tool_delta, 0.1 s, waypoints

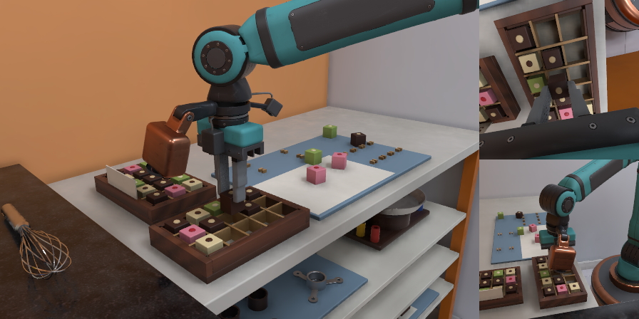R -22 284 637, 0 100 0, 68 0 -73, 29. Camera 371, -1 34 94, 100 3 0

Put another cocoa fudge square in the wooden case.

R500500536500499501498
